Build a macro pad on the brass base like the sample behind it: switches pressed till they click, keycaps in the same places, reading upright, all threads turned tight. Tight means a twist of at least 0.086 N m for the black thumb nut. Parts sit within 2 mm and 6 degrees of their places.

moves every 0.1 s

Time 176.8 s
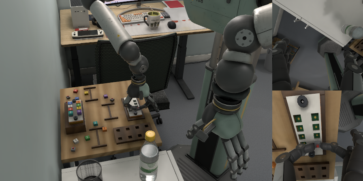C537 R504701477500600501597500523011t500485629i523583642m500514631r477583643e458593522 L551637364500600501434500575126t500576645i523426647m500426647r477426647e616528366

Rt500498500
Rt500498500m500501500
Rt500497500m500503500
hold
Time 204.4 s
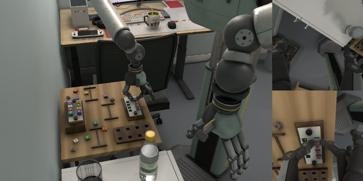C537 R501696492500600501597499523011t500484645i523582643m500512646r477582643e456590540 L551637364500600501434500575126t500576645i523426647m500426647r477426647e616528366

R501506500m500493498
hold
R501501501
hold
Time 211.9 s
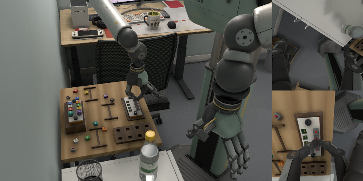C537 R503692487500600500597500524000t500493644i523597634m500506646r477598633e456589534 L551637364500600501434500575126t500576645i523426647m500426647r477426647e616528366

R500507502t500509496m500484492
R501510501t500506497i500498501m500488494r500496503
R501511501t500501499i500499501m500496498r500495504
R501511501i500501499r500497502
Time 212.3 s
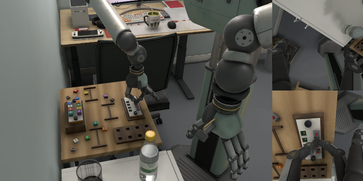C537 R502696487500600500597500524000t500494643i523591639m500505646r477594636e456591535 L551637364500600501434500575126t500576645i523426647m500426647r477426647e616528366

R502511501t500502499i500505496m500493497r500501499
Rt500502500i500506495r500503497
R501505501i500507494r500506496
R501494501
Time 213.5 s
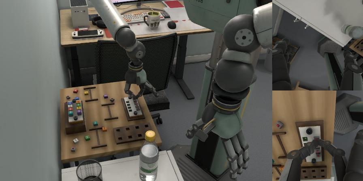C537 R501694492500600500597500524000t500494644i523595636m500506647r477594636e456589540 L551637364500600501434500575126t500576645i523426647m500426647r477426647e616528366

R501511501t500501499i500497502m500495497r500493504
R501511501i500499500m500495498
R501512501t500502499i500505496m500492496r500501500
Ri500508494r500505498
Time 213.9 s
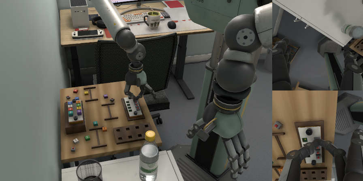C537 R501696492499600500597501524000t500495642i523590639m500507647r477590639e456590540 L551637364500600501434500575126t500576645i523426647m500426647r477426647e616528366

R501505502m500490496r500506497
R501495501t500502501i500507494r500504497
R500488505r500504496
R499487510t500503500m500491496r500504497
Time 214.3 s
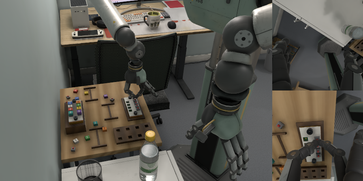C537 R501693493500600500597500524000t500494643i523594636m500506647r477593637e456589541 L550637364500600501434500575126t500576645i523426647m500426647r477426647e616528366

R498491517t500504499m500489496
R497496522t500505498m500488494
R497498518t500506497i500504497m500486493r500502498
R499500509t500507497m500484492
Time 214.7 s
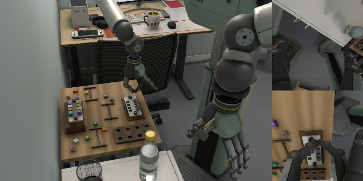C537 R500691500500600500597500524000t500494644i523595636m500506647r477597634e456586550 L551637364500600501434500575126t500576645i523426647m500426647r477426647e616528366

Rt500508497i500503497m500483492r500499500
R501500500t500505498i500498501m500487494r500498501
Rt500501500i500496503m500495498r500498501
R494499500500496500500t500498500i500501499m500497498r500501499
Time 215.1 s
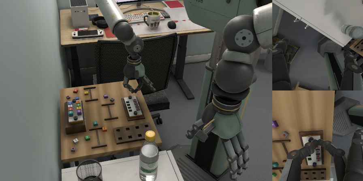C537 R499691500500600500597500525000t500494644i523591639m500507648r477589640e456586551 L551637364500600501434500575126t500576645i523426647m500426647r477426647e616528366

R483501499500489500500t500492501m500505499r500507495
R469503498500480500500t500485500i500510492m500513499r500508494e499489509
R456504496500472500500t500484501i500509493m500515500r500513489e498485509
R453503495499470500500t500488500r500508493
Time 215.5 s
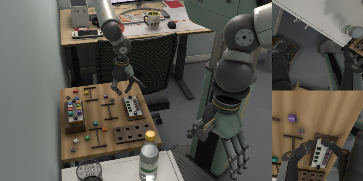C537 R484693499500600500584500555020t500481645i523597634m500518647r477598633e456582554 L551637364500600501434500575126t500576645i523426647m500426647r477426647e616528366

R459502495499474500500m500506500r500506494
R473501497500482500500i500504496
R489500499t500499500i500504496
Rr500501500
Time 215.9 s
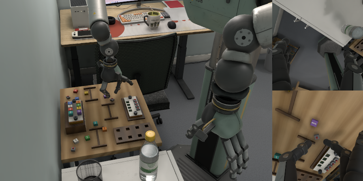C537 R474693497501600500570499571028t500476645i523598633m500522647r477602629e456579556 L551637364500600501434500575126t500576645i523426647m500426647r477426647e616528366

Rt500501500i500502498m500499500r500500501
Rr500500501
R501504500500501500500
R501511500500504501500i500505495
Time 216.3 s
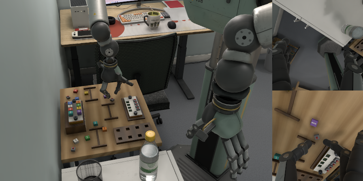C537 R475695497500600500571500570026t500477645i523597634m500521647r477602630e456579555 L551637364500600501434500575126t500576645i523426647m500426647r477426647e616528366

R501515500500505501500r500501499
R501515500
R501512500
R501507501
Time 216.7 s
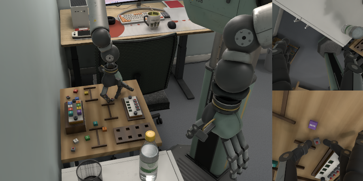C537 R475701497500600500574500568026t500477645i523598633m500521647r477601630e456583553 L551637364500600501434500575126t500576645i523426647m500426647r477426647e616528366

R500503501
hold
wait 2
R500499501t500501500m500499500
R500498501t500504500m500495500
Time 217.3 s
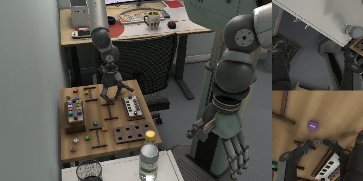C537 R475701497500600500574500568026t500477645i523598633m500521647r477601630e456583553 L551637364500600501434500575126t500576645i523426647m500426647r477426647e616528366

R501498500
R501498500t500504500m500495500
Rt500504500m500495500
Rt500504500m500495500
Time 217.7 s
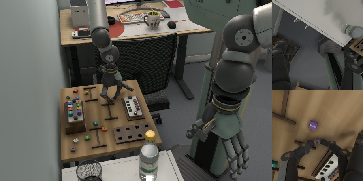C537 R474701497500600500574500568016t500481645i523598633m500515647r477601630e456583553 L551637364500600501434500575126t500576645i523426647m500426647r477426647e616528366

Rt500504500m500495500
Rt500504500m500495500
Rt500502499i500504496m500496498r500501499
Rt500504498i500501499m500492496r500498502
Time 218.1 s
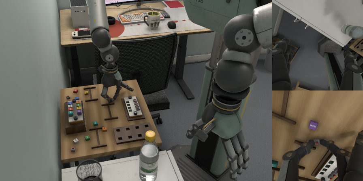C537 R474701497500600500574500568012t500484645i523598633m500513647r477601630e456583553 L551637364500600501434500575126t500576645i523426647m500426647r477426647e616528366

Ri500498501r500495504
Rt500506498i500497503m500491497r500493505
R501498501i500497502r500494505
R501490501i500499501r500493505
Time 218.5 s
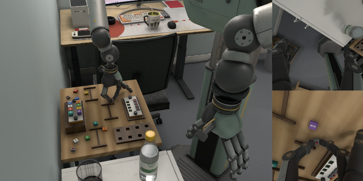C537 R475700497500600500574500568010t500484644i523593637m500512646r477595636e456583554 L551637364500600501434500575126t500576645i523426647m500426647r477426647e616528366

R502482499500501500500i500498501m500492497r500493504
R509482492500504500500i500497502r500496503
R518487484500508500500r500496502e496500482
R526492476500518500500i500496502r500496502e495504469
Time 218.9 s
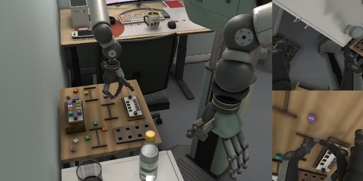C537 R478694494500600500578500563010t500484644i523590639m500512647r477589640e455581551 L551637364500600501434500575126t500576645i523426647m500426647r477426647e616528366

R531495470500528500500r500499501
R533496468500530500500i500497502r500497501
R532496470500526500500i500496502
R527496476500521500500r500500499
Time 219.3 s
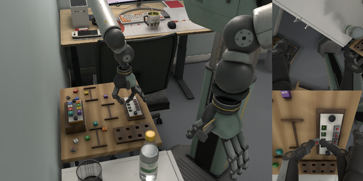C537 R492692480500600500596500527010t500484644i523586641m500512647r477584642e455586535 L551637364500600501434500575126t500576645i523426647m500426647r477426647e616528366

R520497483500516500500i500498501r500498501
R512499491500509500500i500498501
hold
hold
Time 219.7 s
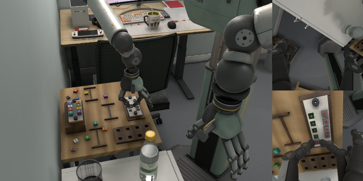C537 R497692475500600500599500513010t500484644i523583643m500512647r477583643e456589527 L551637364500600501434500575126t500576645i523426647m500426647r477426647e616528366

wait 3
R500499501
hold
hold
R500500501
hold
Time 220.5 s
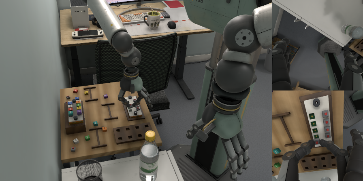C537 R497692475500600500599500513010t500484644i523583643m500512647r477582643e456589528 L551637364500600501434500575126t500576645i523426647m500426647r477426647e616528366

hold
R500505500
R499510500
R499511501
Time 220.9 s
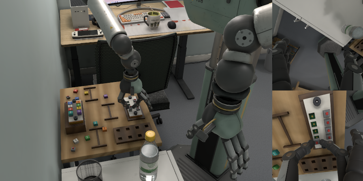C537 R496695475500600500599500513010t500484644i523583643m500512647r477582643e456590528 L551637364500600501434500575126t500576645i523426647m500426647r477426647e616528366

R500509501
R501506501
R500504501
hold
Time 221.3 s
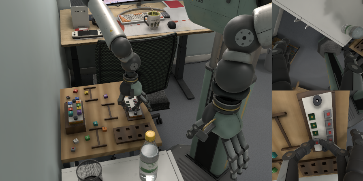C537 R497697475500600500599500513010t500484644i523583643m500511646r477582643e457592528 L551637364500600501434500575126t500576645i523426647m500426647r477426647e616528366

hold
hold
R500500501500501500500t500504499m500494498
Rt500501500m500498500
Rt500499500m500501500
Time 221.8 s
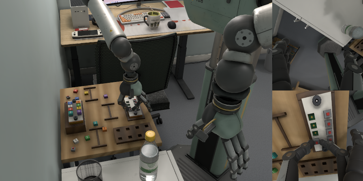C537 R496697475500600500599500512010t500484645i523583643m500512646r477582643e457592528 L551637364500600501434500575126t500576645i523426647m500426647r477426647e616528366

hold
Rt500499500m500501500
Rt500499500m500502500
Rt500497500m500503500
